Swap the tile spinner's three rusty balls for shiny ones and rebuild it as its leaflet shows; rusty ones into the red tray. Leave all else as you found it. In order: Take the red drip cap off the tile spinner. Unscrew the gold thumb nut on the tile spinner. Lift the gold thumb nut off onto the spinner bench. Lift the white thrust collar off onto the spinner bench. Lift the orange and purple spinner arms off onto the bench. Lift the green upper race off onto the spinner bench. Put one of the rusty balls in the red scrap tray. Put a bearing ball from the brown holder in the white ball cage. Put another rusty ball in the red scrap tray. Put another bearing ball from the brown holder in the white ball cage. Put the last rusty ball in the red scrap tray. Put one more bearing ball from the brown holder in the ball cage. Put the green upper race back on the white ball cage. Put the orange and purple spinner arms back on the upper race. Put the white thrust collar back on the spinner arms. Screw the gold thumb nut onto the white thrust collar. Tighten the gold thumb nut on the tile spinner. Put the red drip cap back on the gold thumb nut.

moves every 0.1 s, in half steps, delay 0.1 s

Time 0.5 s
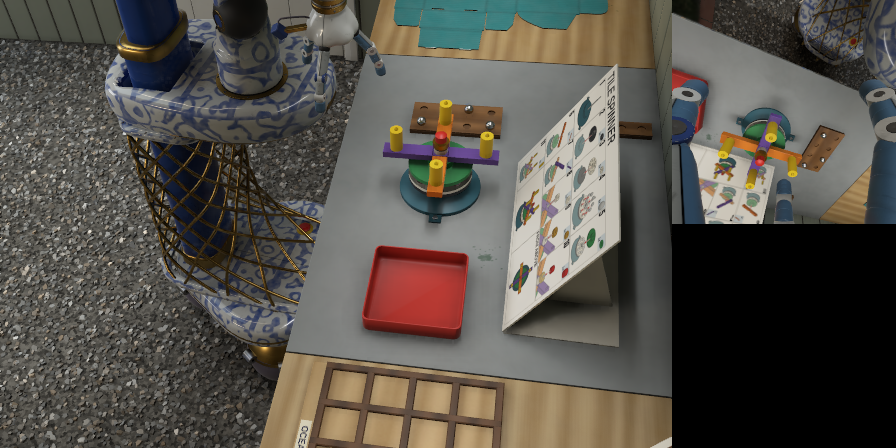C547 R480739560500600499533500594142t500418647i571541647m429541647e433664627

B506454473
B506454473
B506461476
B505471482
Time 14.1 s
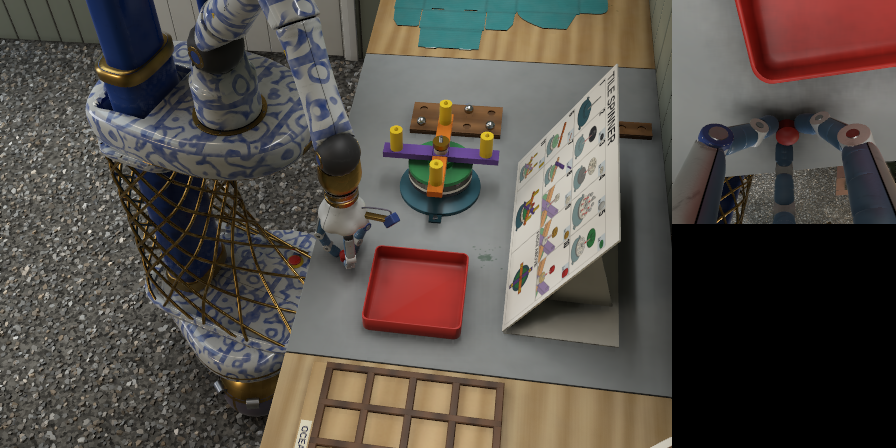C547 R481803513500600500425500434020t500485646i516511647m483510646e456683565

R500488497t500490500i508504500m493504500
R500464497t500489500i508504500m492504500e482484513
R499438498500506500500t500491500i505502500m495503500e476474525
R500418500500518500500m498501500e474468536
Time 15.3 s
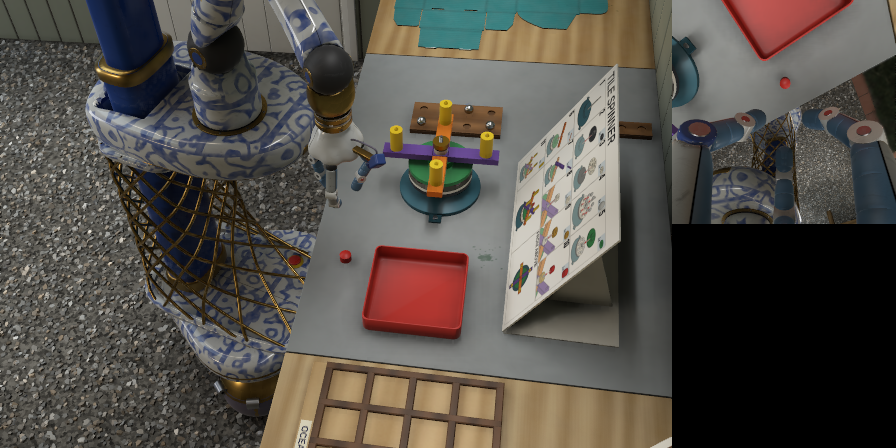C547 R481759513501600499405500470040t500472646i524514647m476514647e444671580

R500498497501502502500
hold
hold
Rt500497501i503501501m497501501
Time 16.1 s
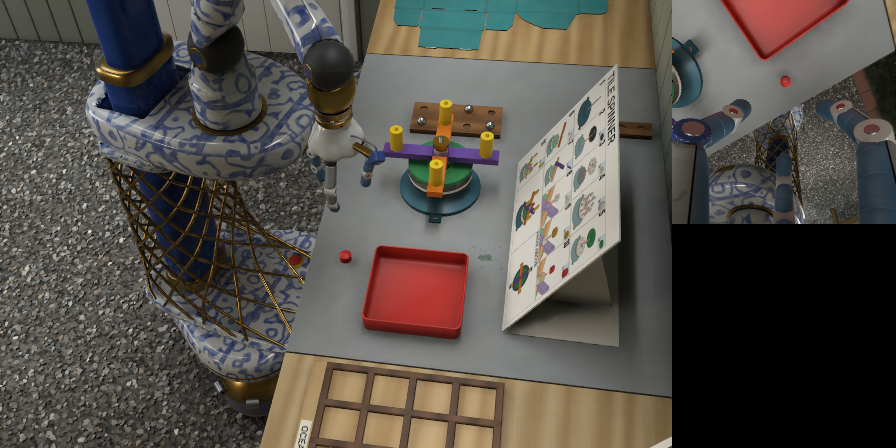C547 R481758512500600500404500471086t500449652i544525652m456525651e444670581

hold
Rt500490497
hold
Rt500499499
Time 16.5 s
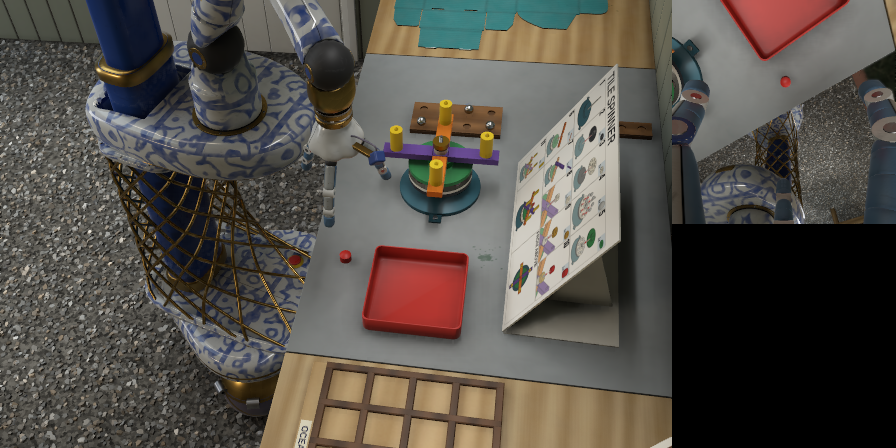C547 R481758512500600500404500471142t500418647i571541647m429540647e444670581

R510500507500504500500t500511500i495497500m505498500
R526500523500508500500t500513500i490494500m510495500
R546500540500514500500t500511499m510495499
R564500558500522500500t500507499i492495499m509495499
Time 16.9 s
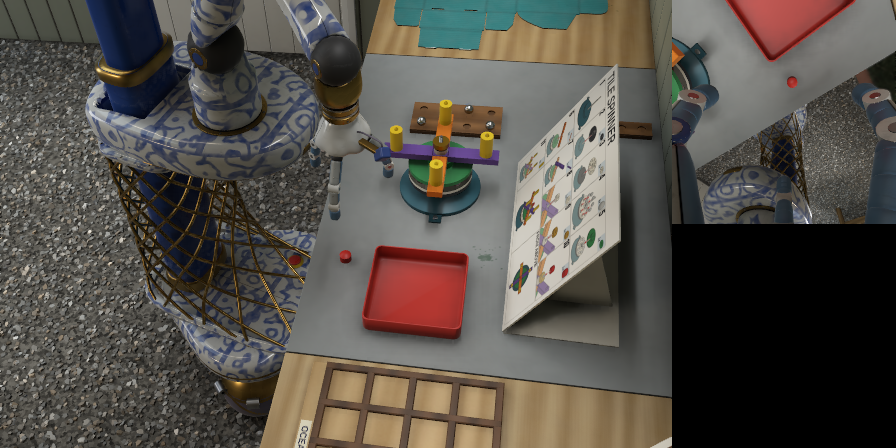C547 R485758516500600500403500475129t500429647i563536648m437537647e444670582

R571500565500524500500t500505499i492495499m509495499
R572500566500524500500t500505500i491495499m510494500
R575500567500526500500t500505500i490495500m511493500
R575500567502526499500t500507500i489494500m511493500
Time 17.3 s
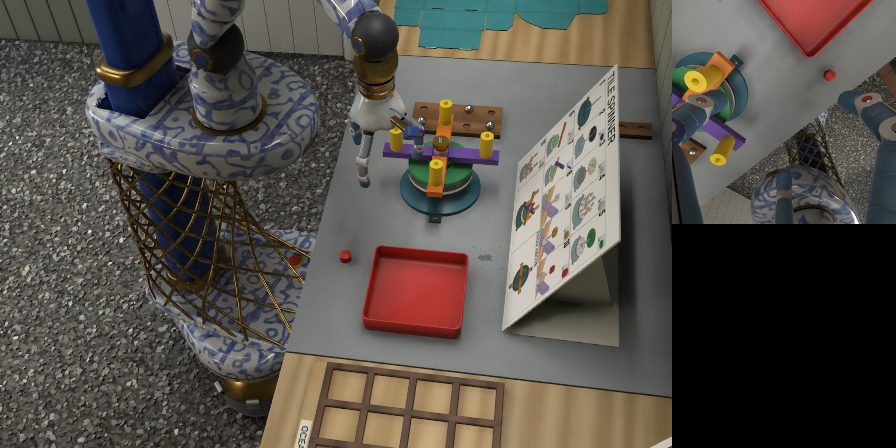C547 R500758530500600499400500493108t500436646i553530646m448530646e447670587

R574500568502524499500t500508500i489494500m511494500
R575500567500524500500t500508500i490494500m511494497
R574504565500526500500t500508500i490494495m511494493
R571510565502526499500t500508500i490494491m510494489
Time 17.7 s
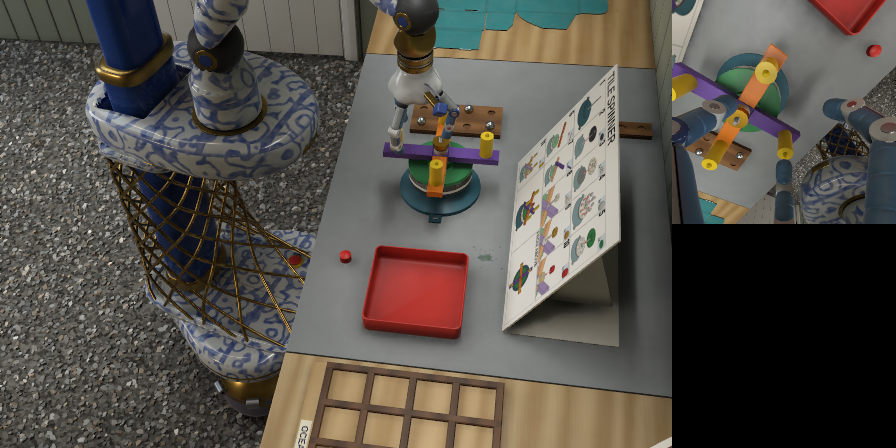C547 R517758546500600499401500513081t500445646i541524646m462522645e452671591

R559522554502524499500t500508500i489494488m510494489
R538538532500522500500t500511495i496497494m504498494
R519536516499514498500t500512492i496498495m503498497
R506516505500506497500t500511489i497498497
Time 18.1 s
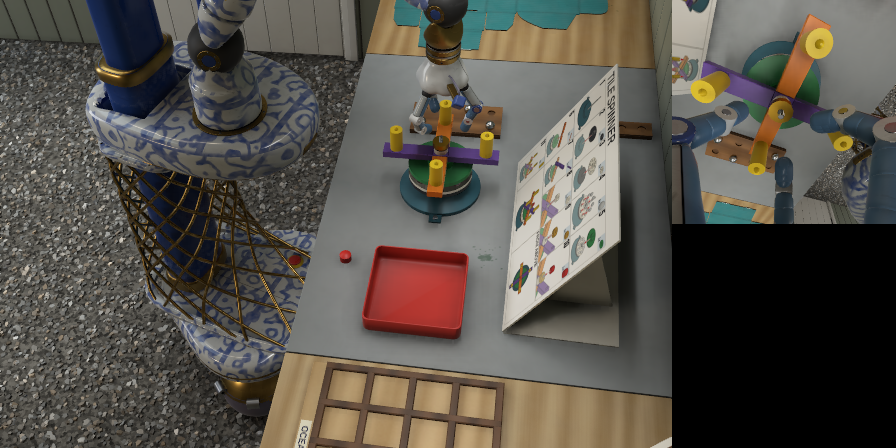C547 R527764556499600500405499530056t500458644i529517635m472516634e460675594

R500502500t500510494i498499499m502499499
Rt500506500i494497496m506496497
Rt500499500i499500499m501500500
Rt500500496
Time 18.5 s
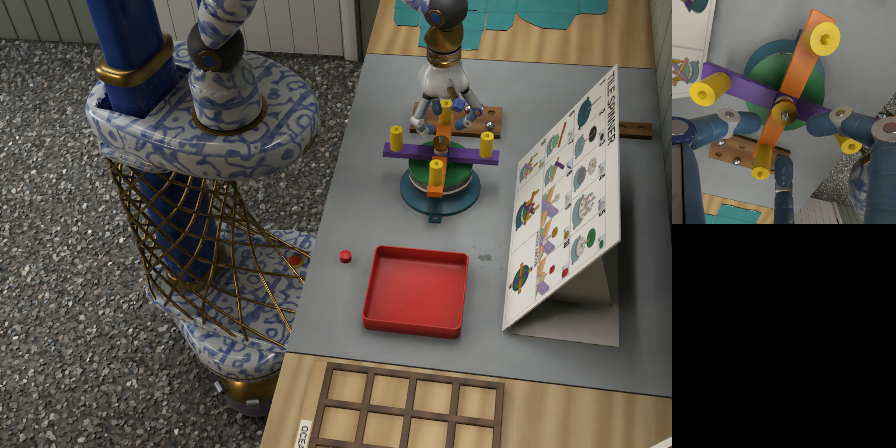C547 R528765556500600500405500531043t500469637i525515632m476514632e461675594

R499500498t500500497i499499500m501500500
R497500500t500504498i494496498m506497497
Rt500501499i501500500m499500500
R499500498i503502501m497502501
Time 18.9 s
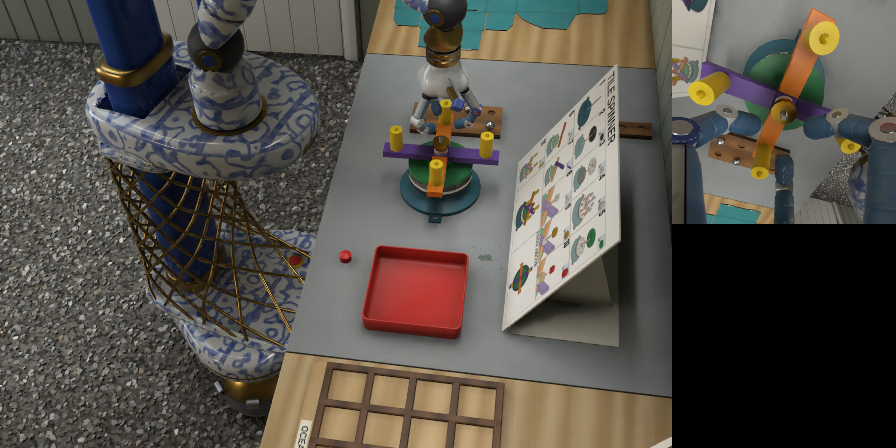C547 R527765556500600500405500531038t500470634i522513631m478513631e461675594

hold
Ri502501501
R502502499500502500500
R502518499500508500500
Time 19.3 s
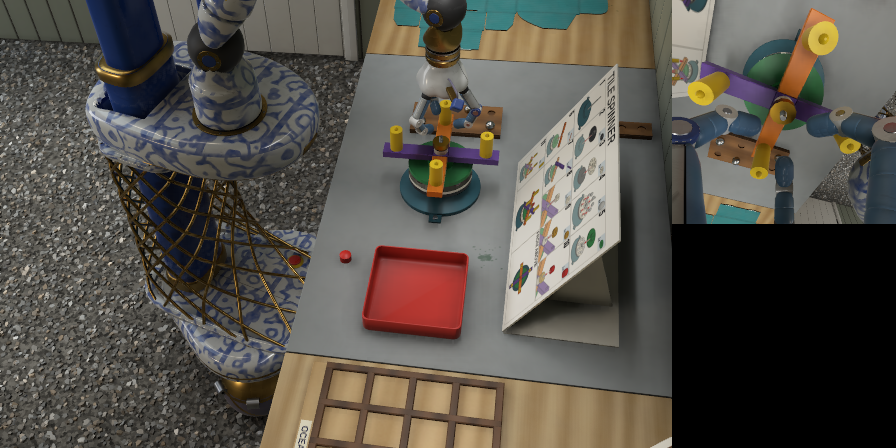C547 R527765556500600500405500531045t500469633i526515632m474515632e460675594

R502534499500516500500
R499548498500524500500e524514510
R499552498500526500500e535518524
R500546500500520500500e531516522
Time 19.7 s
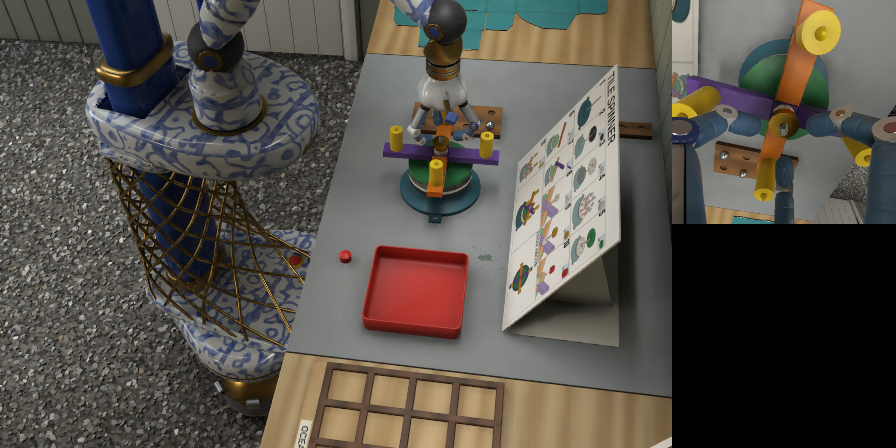C547 R527774556500600500410500544045t500469633i526515632m474515632e464676595

R502532499500510500500e518512512
R499516498e508506504
R499504498
hold
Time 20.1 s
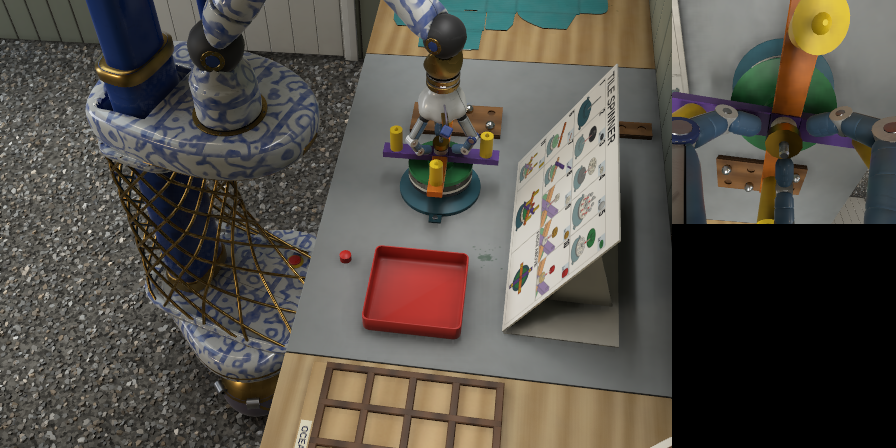C547 R527779556500600500413500550045t500469633i526515632m474515632e468679598

R500500497
hold
hold
Rt500503500i496498500m504497500
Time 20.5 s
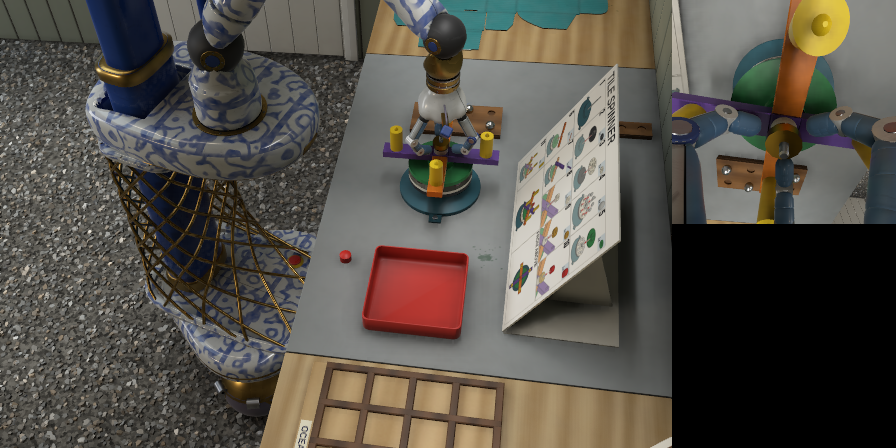C547 R527779556500600500413500550045t500469633i526515632m474515632e468679598

hold
Rt500504500i496498500
Rt500505500i496498500m504498500
Rt500505500i496498500m504498500
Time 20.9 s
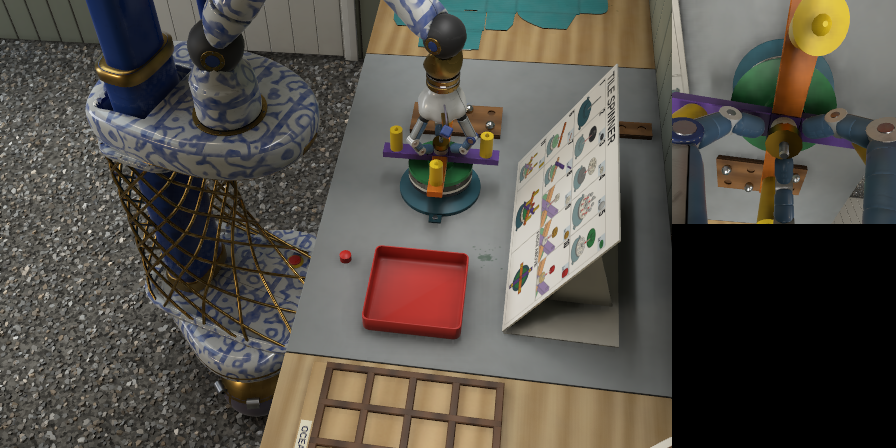C547 R527779556500600500413500550036t500473633i522513632m478513632e468679598

Rt500504500i496497500m504498500
Rt500503500i496497500m504498500
Rt500503500i496497500m499500500
Rt500501498i496498497m504498497
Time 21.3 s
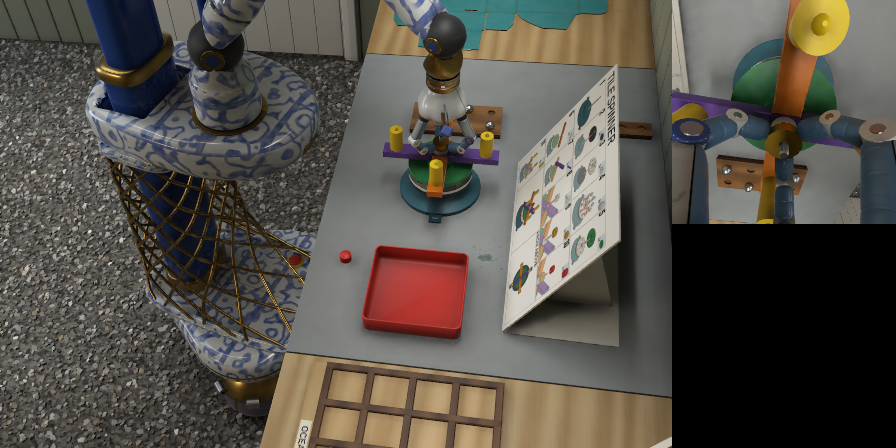C547 R527779556500600500413500550028t500477633i519511633m481511633e468679598

Rt500506495i490494493m511494493
Rt500511492i484491488m517490488
Rt500511493i484491488m517490488
hold
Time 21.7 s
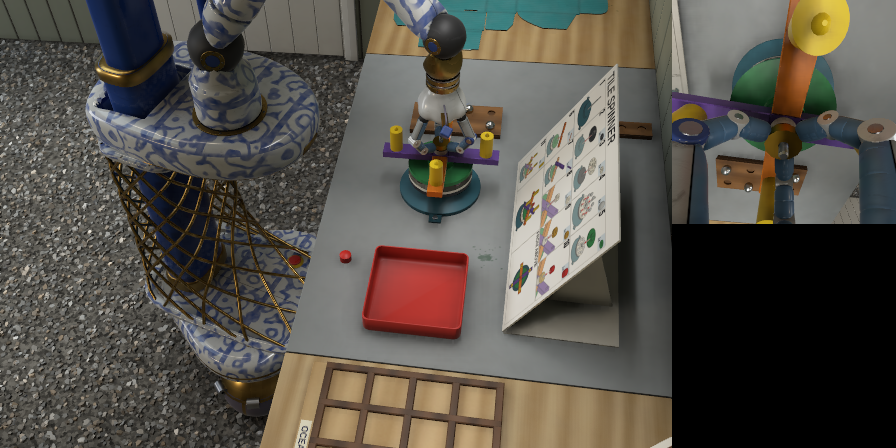C547 R527780556500600500413500550025t500479631i518510632m482510631e468679598

Rm515491489
hold
hold
hold
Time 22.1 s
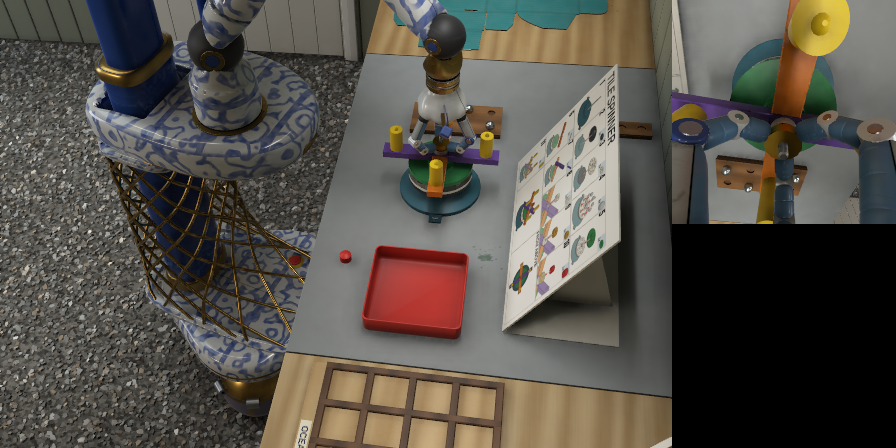C547 R527780556500600500413500550025t500479631i518510631m483510631e468679598

Rt500511494i483491488m516490489
R500498497500496500500e503502508
R500498497500488500500e505502511
R502498499500480500500
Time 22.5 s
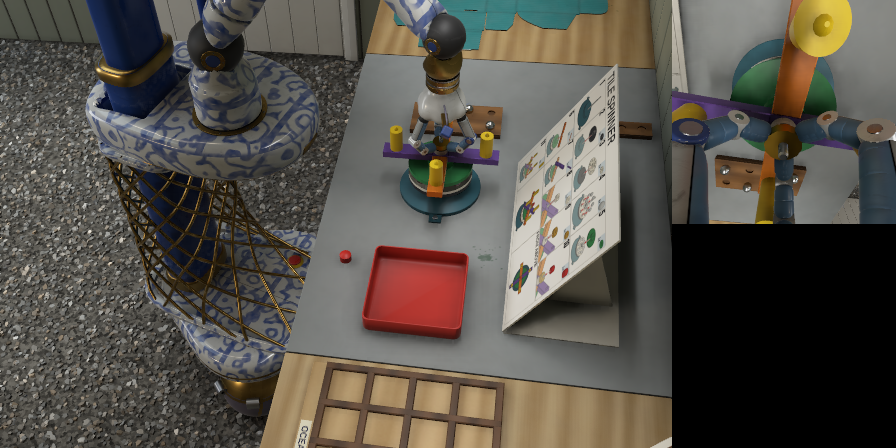C547 R527780556500600500412500548025t500479631i517510631m482510631e469679599

R502498499500474500500
R502498499500468500500
R502498499500464500500m518492488
R500498500500462500500
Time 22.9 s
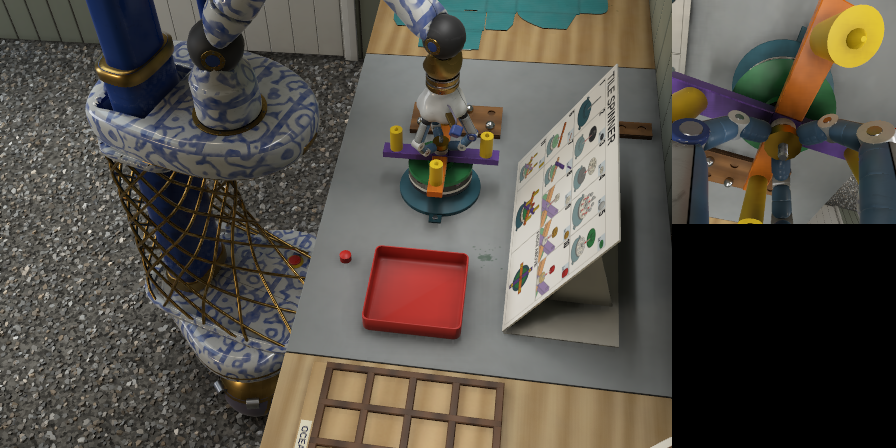C547 R527780556500600500404500529025t500479631i515512631m481507631e469679598

R500498500500458500500i487486489m520495488
R500498500500450500500
R499498498500438500500i489483489m521498488
R499498496501428502500i489482487m519500489
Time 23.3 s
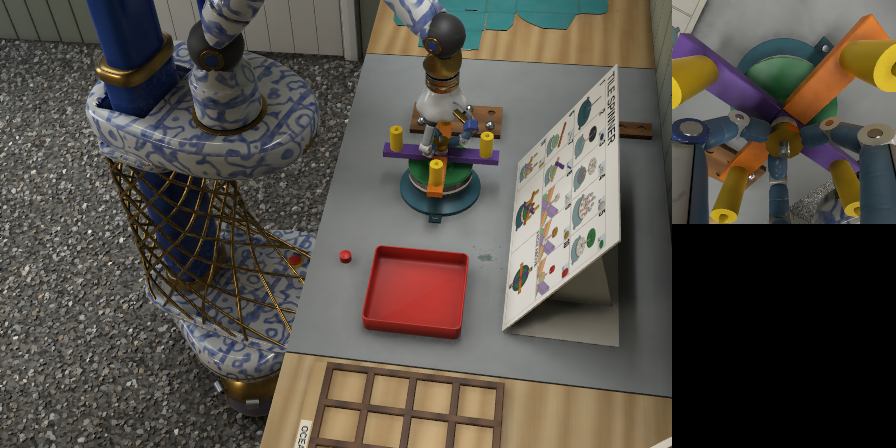C547 R527780557500600499400500495025t500479631i514516631m481503631e467679597

R500498497503410500500i490480487m520503489
R502498496502396499500
R502498496500390500500i490479487
R504498495500390500500
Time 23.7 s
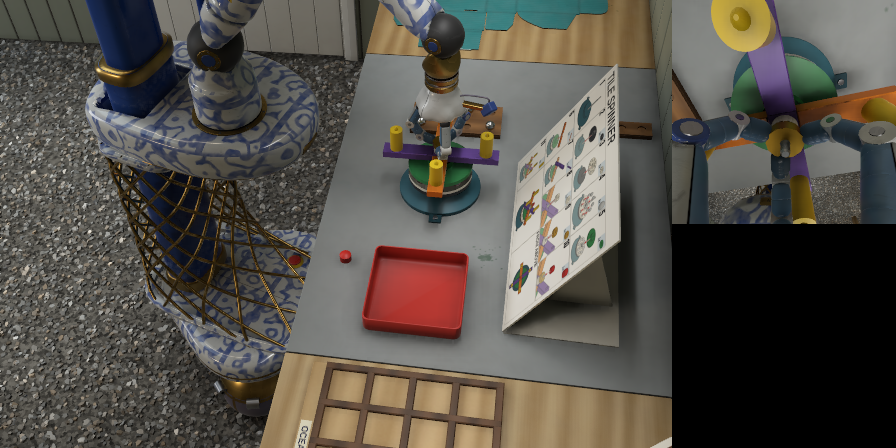C547 R527779557500600500427500432024t500479631i517514632m484507631e466678593

R504498495503390500500
R505500496503390500500i485482486m517499490
R506500498500390500500
R507500500500390500500
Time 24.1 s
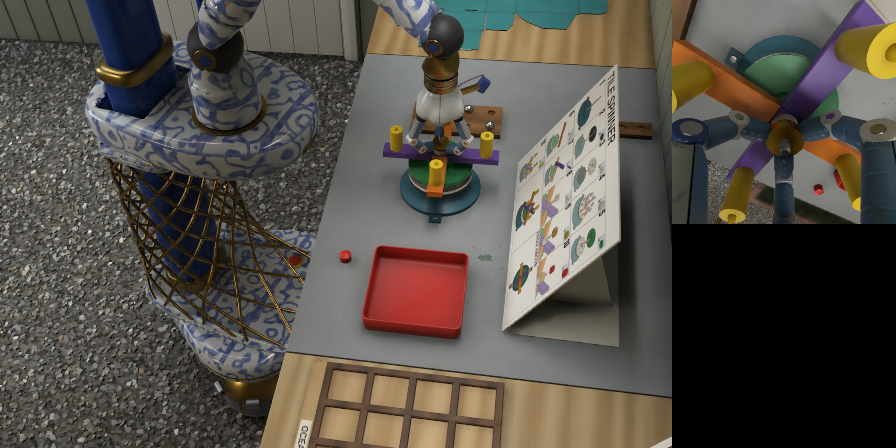C547 R527779556500600500500500400025t500479632i519512632m485509630e463677589

R506500501501390502500
R507500503501390502500m515498492
R505500504501388502500
R504500505501390502500
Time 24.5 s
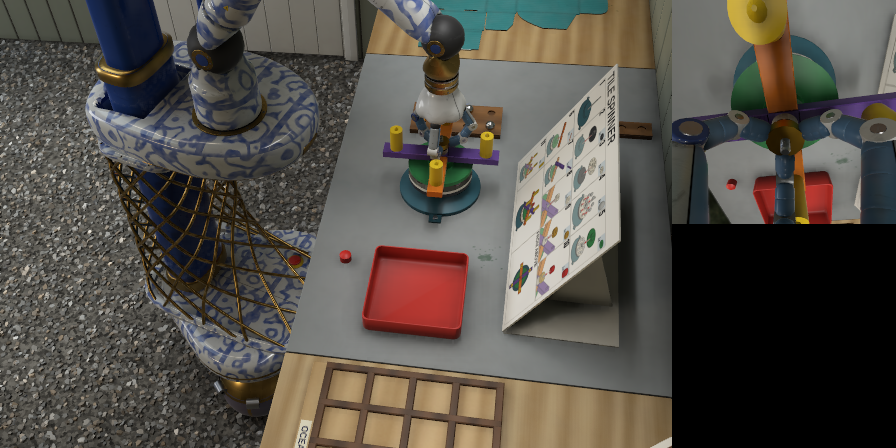C547 R527779555500600500574500433025t500479632i520511632m486509631e461677584

R502500506501390502500
R502500506501390502500
R500500507501390502500
R497500507501390502500
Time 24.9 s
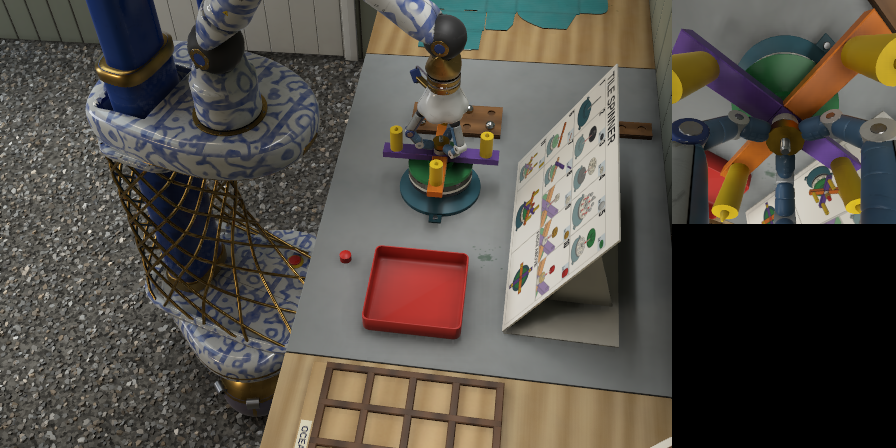C547 R528779555500600500600500509025t500479632i520511632m486509631e460678580

R495500506501390502500
R495500506501390502500
R492500503500390500500i484483485m513497492
R492502503500390500500
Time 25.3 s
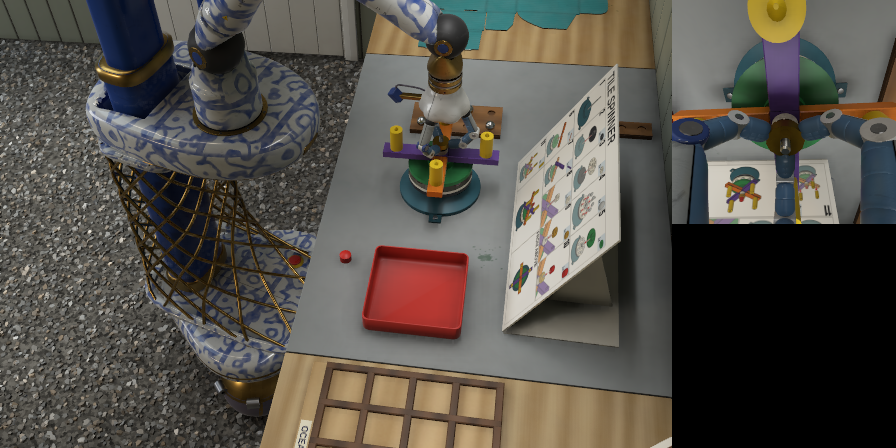C547 R528779556500600500561500580025t500479632i520511632m486510631e459678576

R491502501501392502500
R492500499501390502500
R492502499501390502500
R493502497500390500500
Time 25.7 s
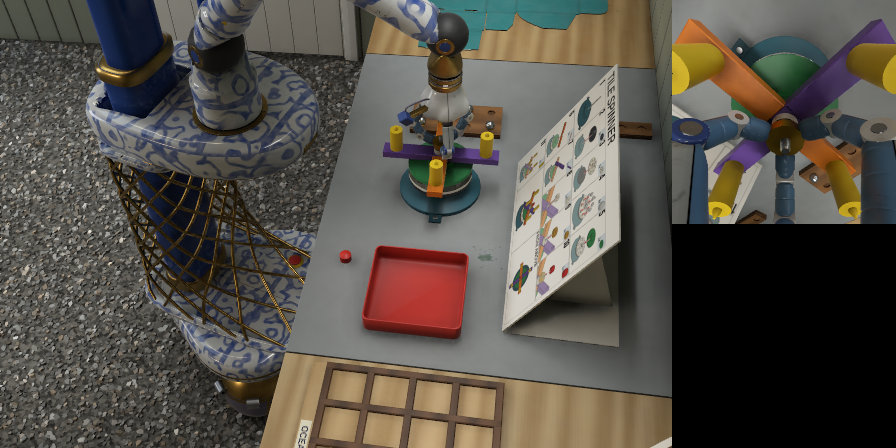C547 R528779557500600500482500598025t500479632i520511632m486509631e457680571

R492502496500390500500e484512464
R494502495501390502500i483483485m512498493e482516458
R495502494501392502500
R498502494503398500500e488518462
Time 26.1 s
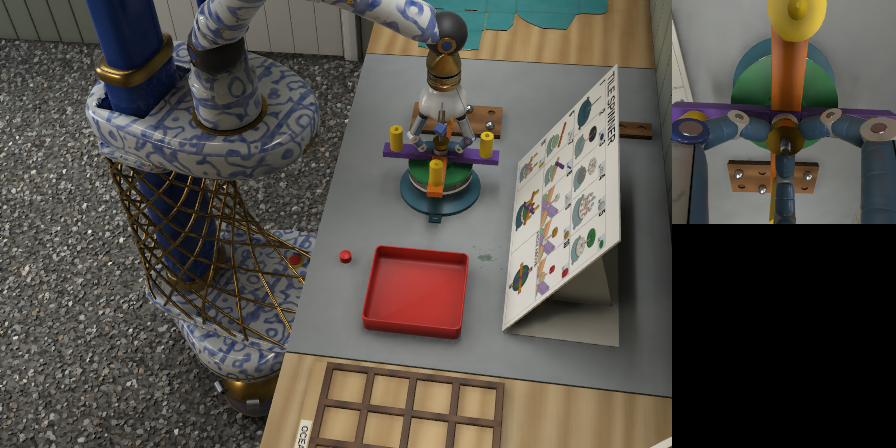C547 R528779557500600500415500553025t500479631i520511632m486509631e454682564

R497502492503436500500
hold
hold
R501502492500500500500
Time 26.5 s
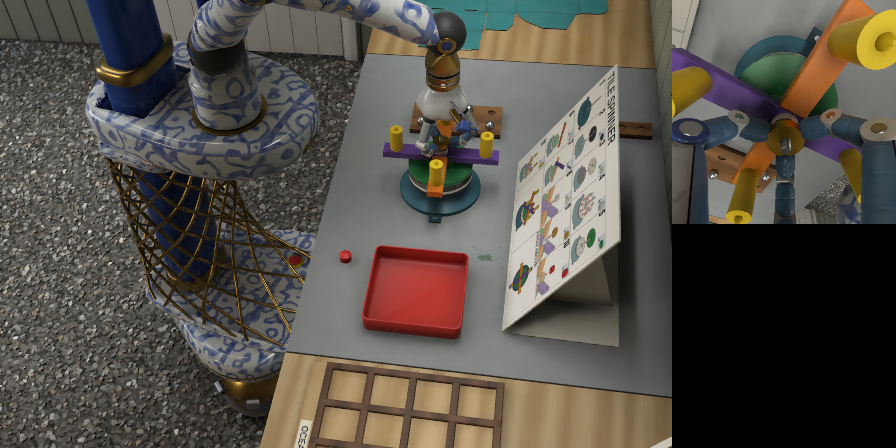C547 R527779557500600500402500517025t500479631i520511632m486509631e453684560

Ri483483484m511498494
R500500497 B500500500
hold
hold
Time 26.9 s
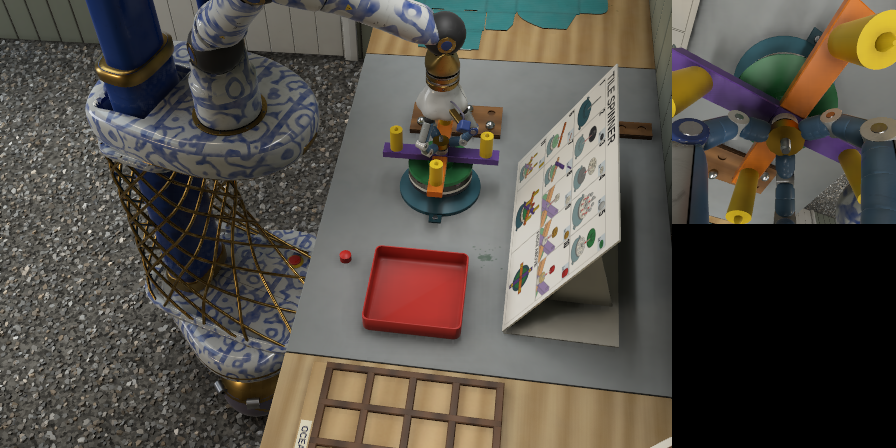C547 R527779557500600500401500517025t500479631i520511632m486510631e453684560

hold
R500500497500500500500
Rm510498495
hold
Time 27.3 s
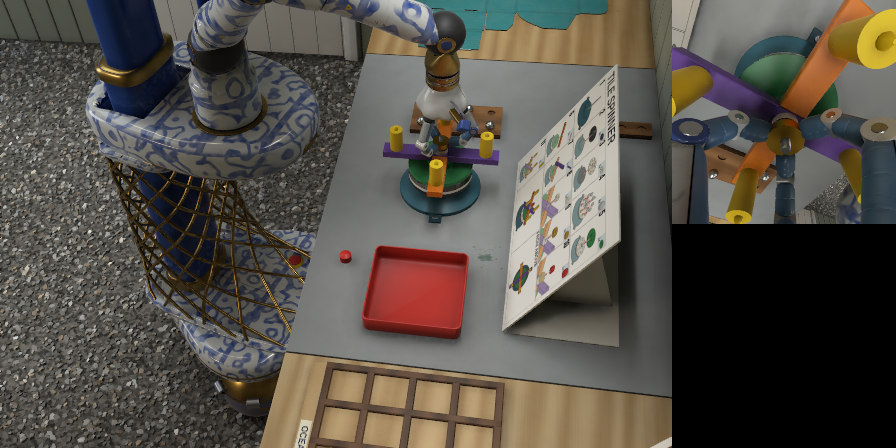C547 R527779557500600500401500517025t500479631i521511632m486510631e452684560

hold
Ri482485485m509498496
R502502496t500505497i491492494m504499498
R504502495501502502500t500499500i499500500m501500500
R504502495501504502500i501500500m499500500
R502502496500504500500t500498500m499501500
R500502497500504500500t500498500i502499500m499501499
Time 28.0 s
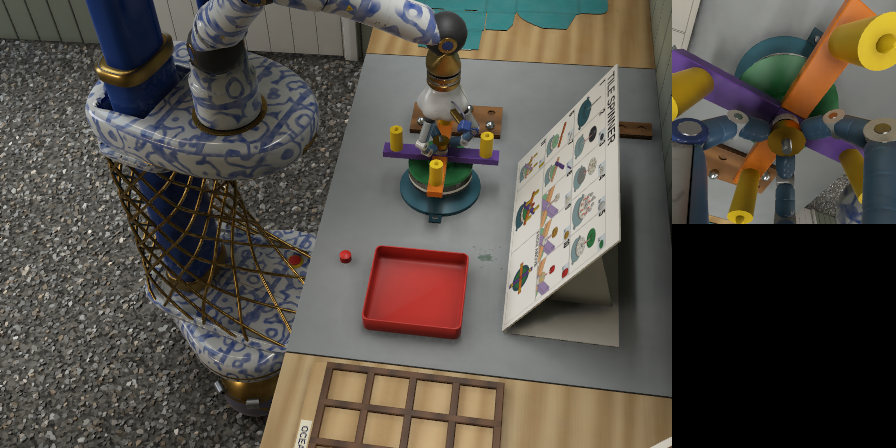C547 R528779557500600500402500518028t500478632i521513633m485510632e453684560

R500502497500506500500t500496500i503500500m498501499
R500502497500514500500t500492500i507504501m490505500
R499502498500528500500t500493501m488506501
R500500500500548500500i502502500m490504501
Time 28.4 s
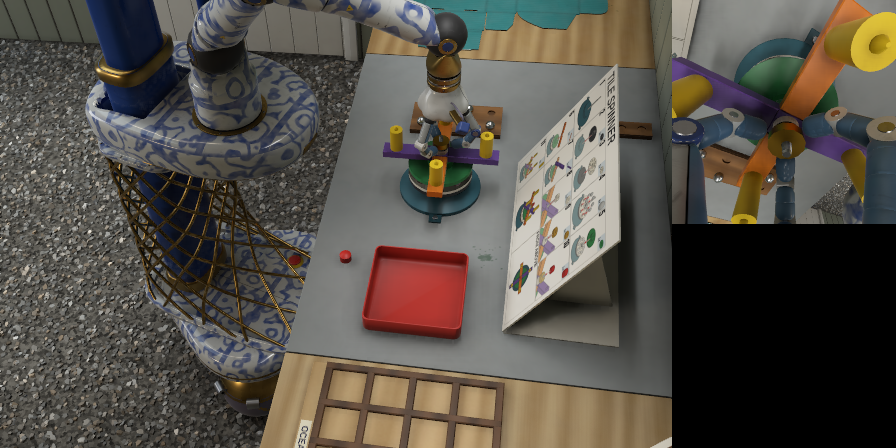C547 R528779556500600500403500524036t500473632i525513633m481513631e453684560

R500500500500570500500m496501501
R500498500500588500500i499500499m500499501
R500498500500600500500
R500500500499606498500
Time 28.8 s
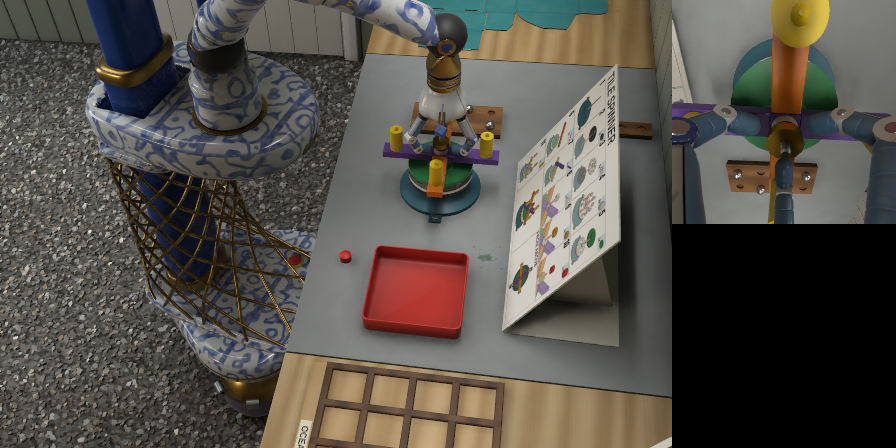C547 R528779557500600500426500568048t500469633i527515633m472516632e454682564

R499500498497606500500
R499498498498606501500
R500500500500606500500
R500500500500606500500
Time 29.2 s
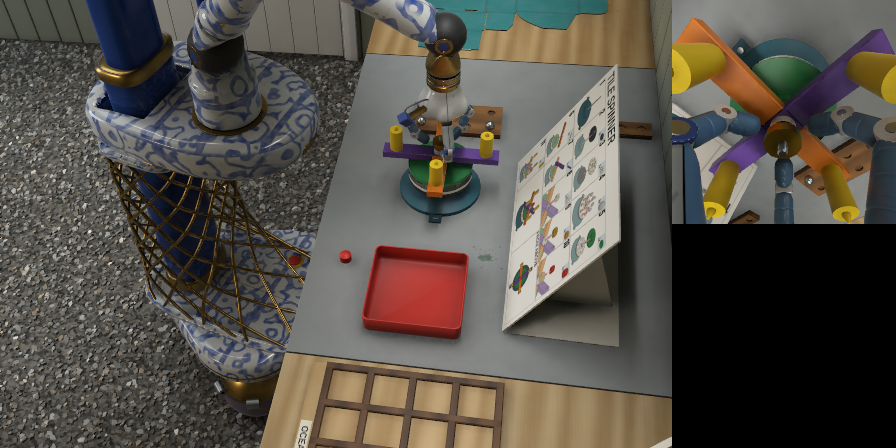C547 R528779557500600500498500600047t500469633i527516633m473515633e456680570

R500498500500606500500
R502498499499606498500
R500500497499604498500
R499500498500606500500
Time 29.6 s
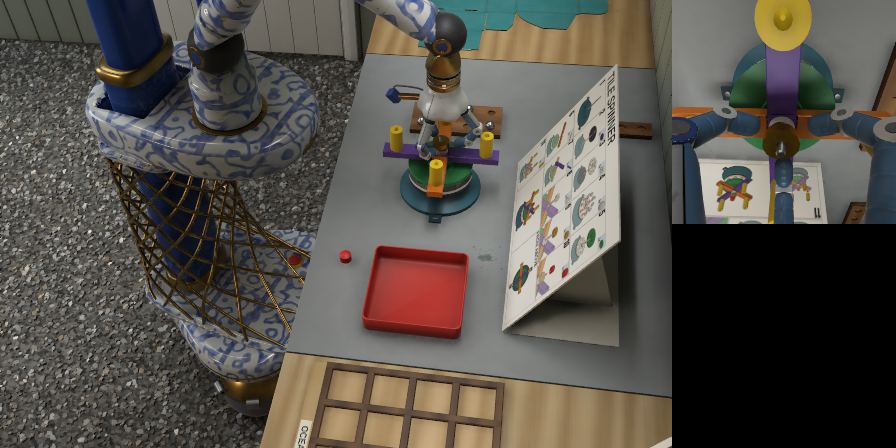C547 R528779557500600500571500571047t500469633i527516633m473515633e458678575

R500500500500606500500
R500500500500606500500
R500500500500606500500
R500500500500606500500
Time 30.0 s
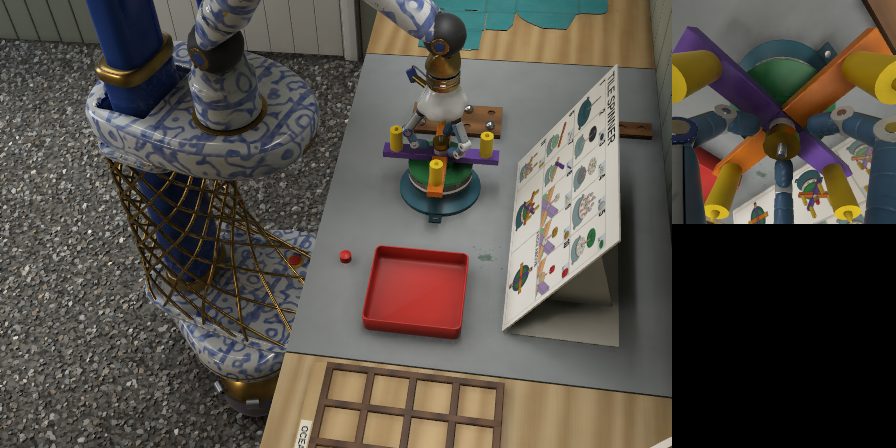C547 R528779557500600500600500498047t500469633i527516633m473515633e460678580

R500498500500606500500
R499498498498606501500
R499500498498606501500
R500500500500606500500
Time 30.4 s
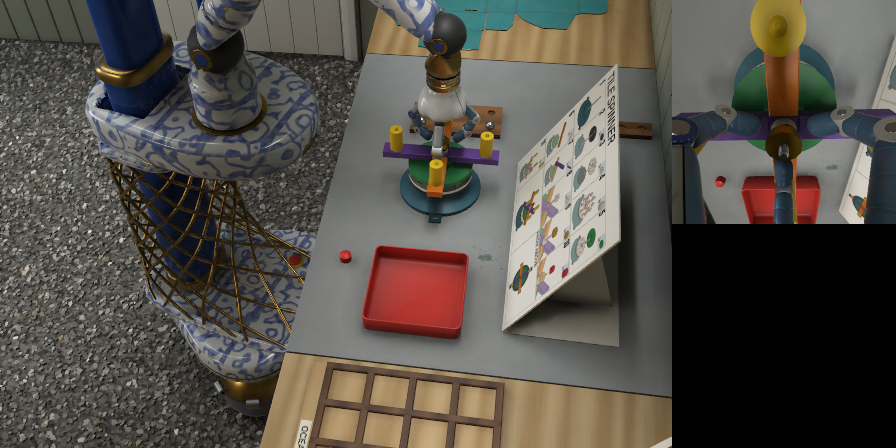C547 R528779557500600500567500426047t500469633i527516633m473515633e461677584

R500500500499604498500
R500500500499606498500
R500500500500606500500
R500500497500606500500
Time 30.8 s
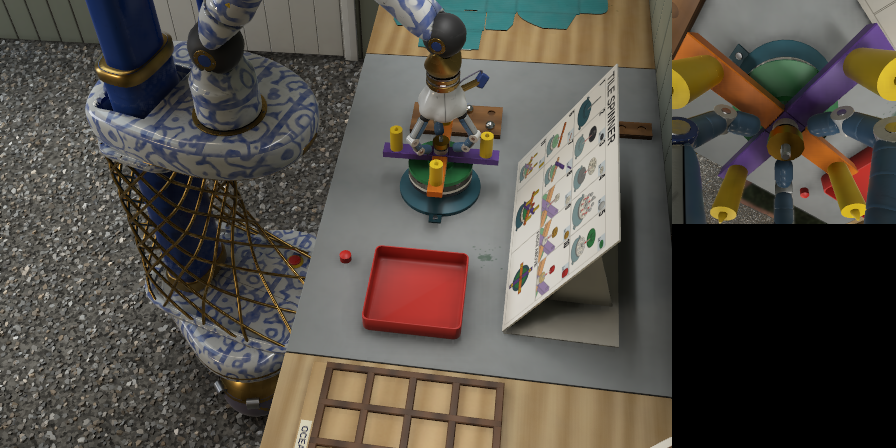C547 R528779557500600500493500400047t500469633i527516633m473515633e463677588

R500500497498606501500
R500500500498604501500
R500500500500606500500
R500500500499606498500
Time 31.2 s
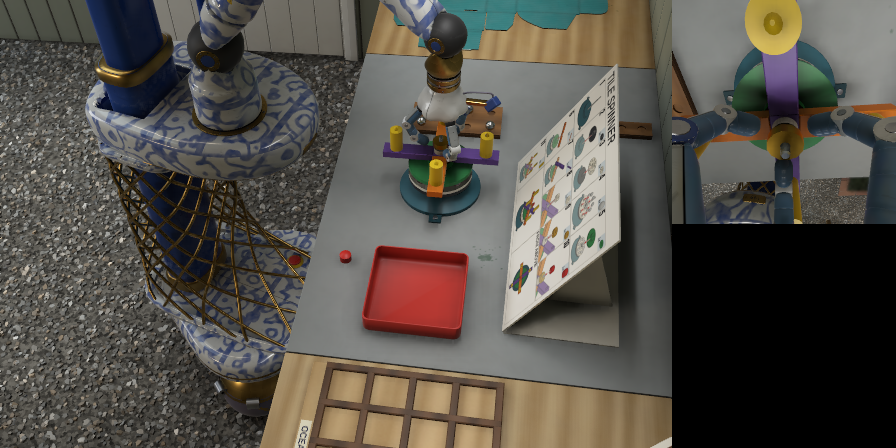C547 R528779557500600500424500436047t500469633i527516633m473515633e466678593

R500498500500606500500
R500498500500606500500
R500500500498600501500
R500500500498576501500
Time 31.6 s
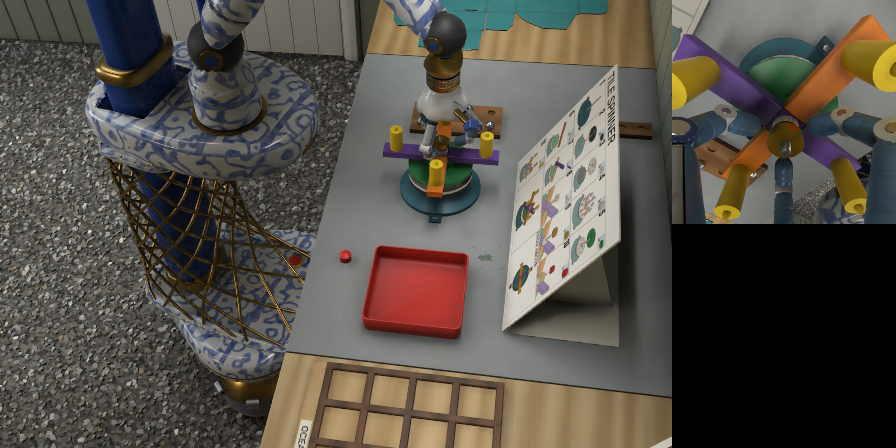C547 R528779557500600501401500511047t500469633i527516633m473515633e468679597

R500500500500548500500
R500500500500524500500
hold
hold
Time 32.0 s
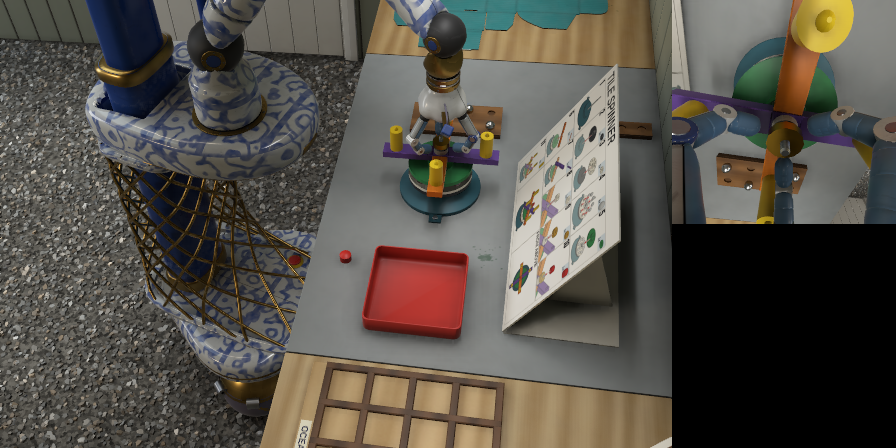C547 R528779557500600500413500550047t500469633i527516633m473515633e469679600

hold
hold
R499500498
R498500497
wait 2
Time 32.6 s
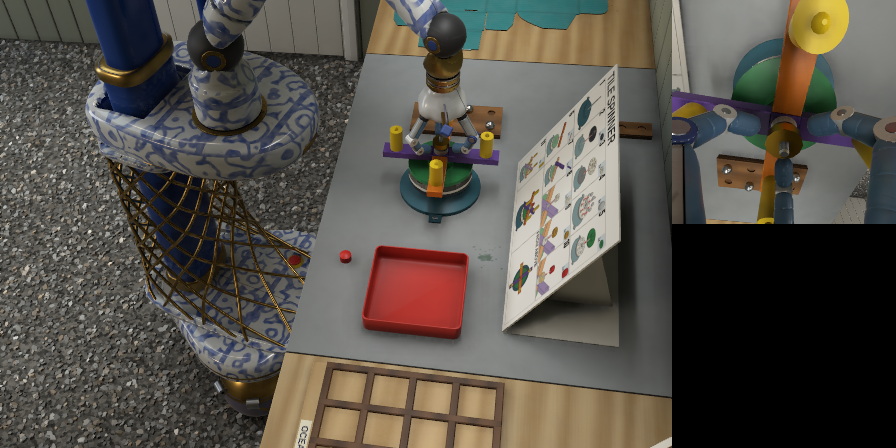C547 R528779556500600500413500550047t500469633i527516633m473515633e469679600

hold
R499500498500498500500t500504500i496498500m505498500
Re505502506
R500500500500498500500i496498500m505497500
Rt500505500i496498500m504497500e504504509
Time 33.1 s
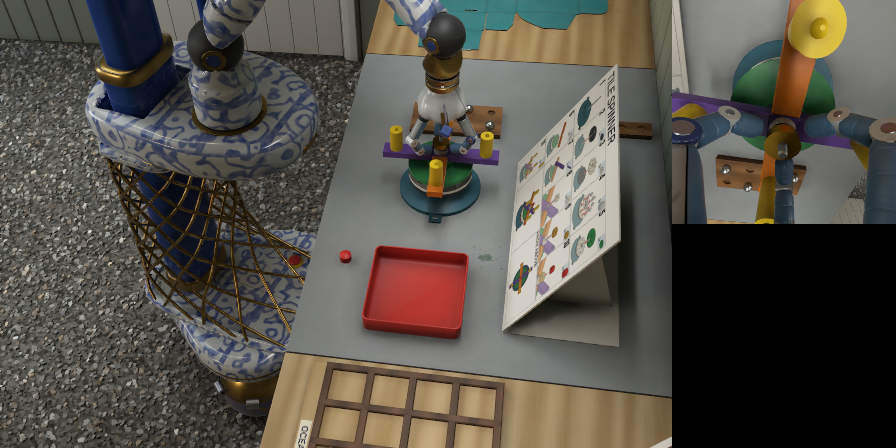C547 R527779556500600500413500549039t500472633i524514633m477514633e469680600

R502500499500498500500t500505500i496497500m504497500
Ri496497500m505497500
R499498498500498500500t500503500i496497500m505497500
R499500498500496500500t500503500i499500500m500500499
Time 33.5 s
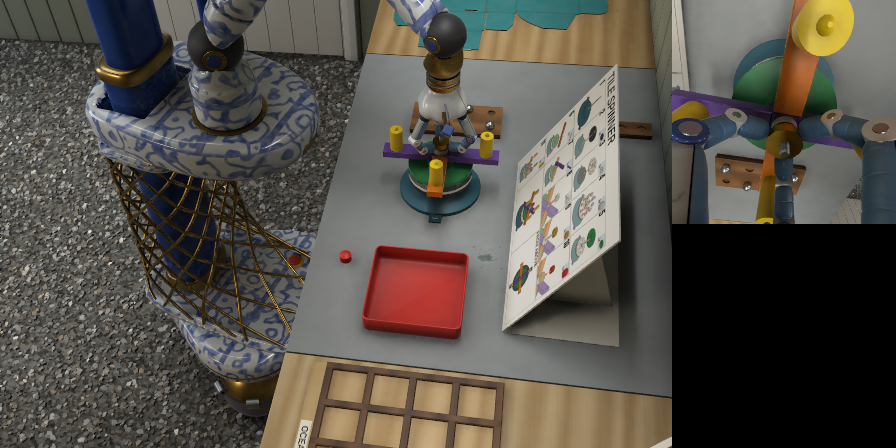C547 R528779556500600500412500548030t500477633i520511633m481511633e470680601

Rt500500499i498499499m503499498
R500500500500496500500t500502497i494497496m507496495
R500500500500490500500t500505496i490494494m512494493
R499500498500478500500m511494494
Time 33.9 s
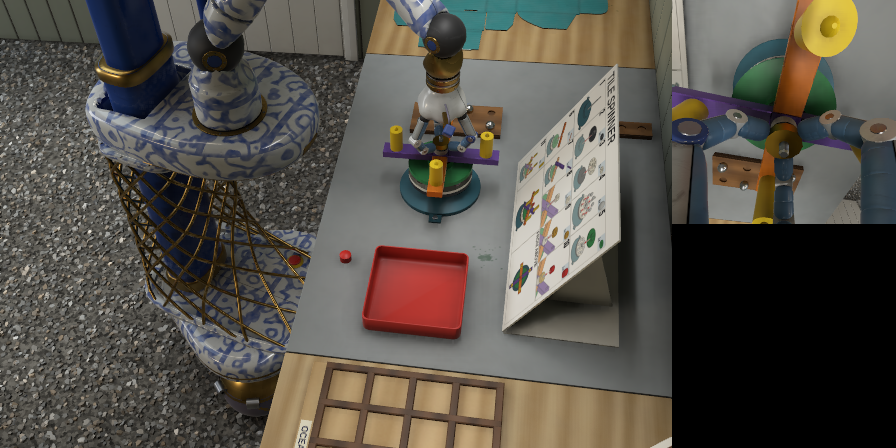C547 R527779556500600500411500545028t500477632i519511632m481510632e470680601

R500498497500458500500t500504498i493496496m508496496
R502498499502438499500t500503499
R502498499502416499500t500504498m509497495
R502498499500398500500i492495495m510496494
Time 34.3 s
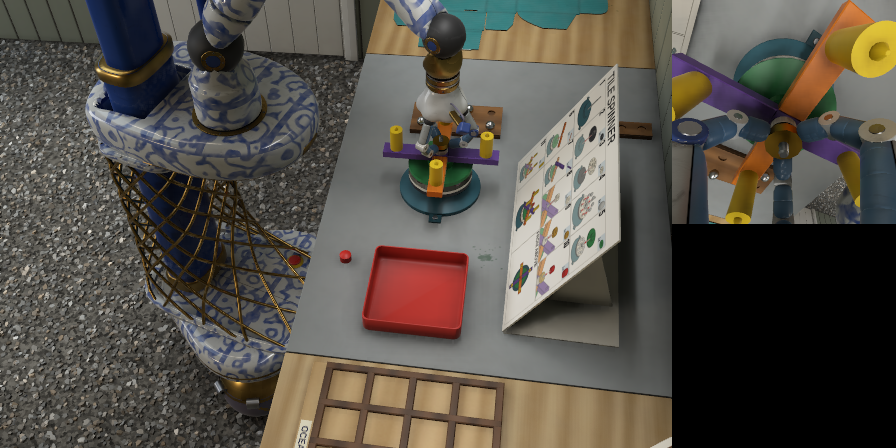C547 R527779556500600500400500509027t500478632i518511632m481509632e469679599

R500498500500392500500t500505497i491494494m512495493
R500498500500392500500t500506497
R502498499500390500500
R502498499500390500500i491494494
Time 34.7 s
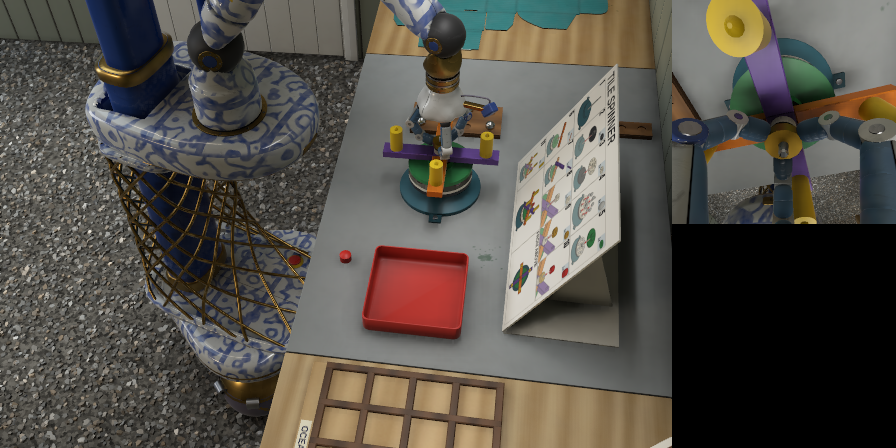C547 R527779556500600500425500433026t500478631i518511632m482509632e466678595

R500498500503390500500
R500498500503390500500
R500498500500392500500
R500498500500392500500
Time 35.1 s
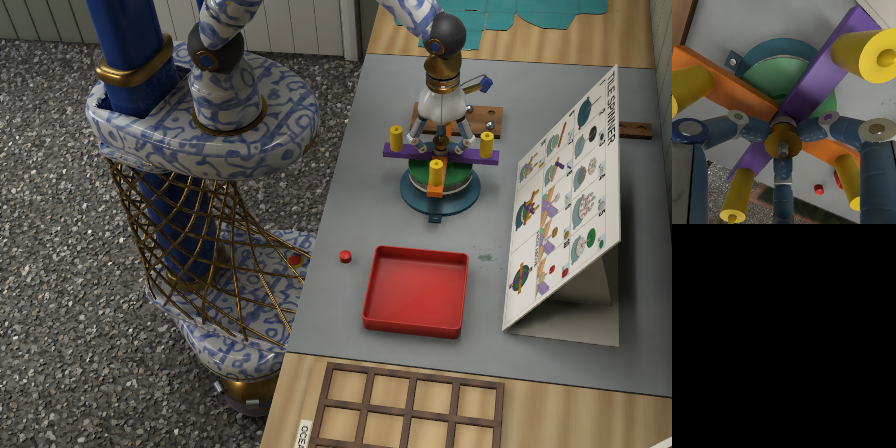C547 R528779556500600500499500400026t500478631i518511632m482509632e464678590

R500498500501390502500
R500498500501390502500
R500498500500390500500
R498498501502390499500
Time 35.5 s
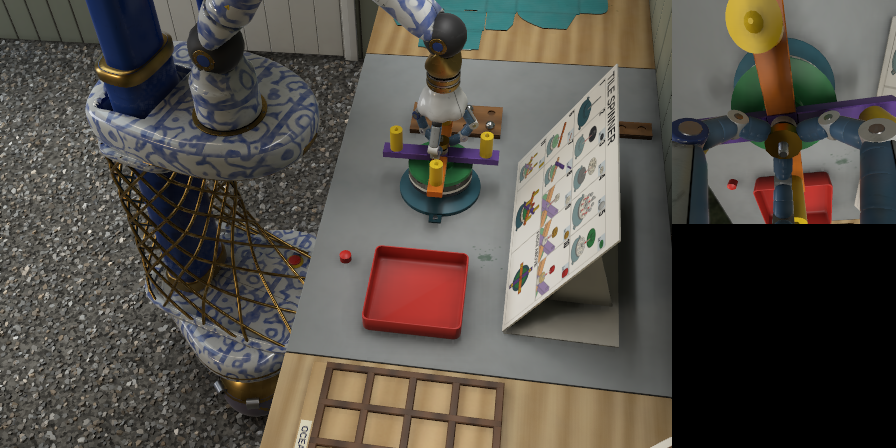C547 R528779556500600500574500432026t500478631i518510632m482509632e462677586

R498498501503392500500
R498500501501392502500
R498500501500390500500
R498498501500390500500
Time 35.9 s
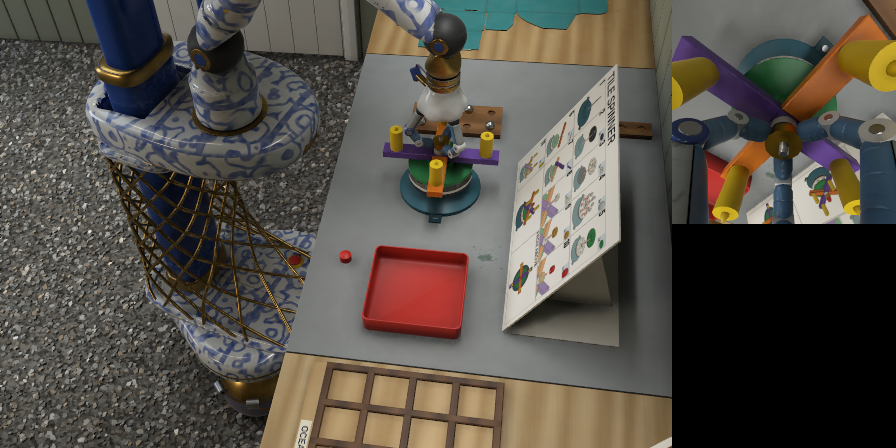C547 R528779556500600500600500508026t500478631i518511632m482509632e460677582

R498498501501390502500
R499500498501390502500i491493494m512496493
R499500498500390500500
R497500500500390500500
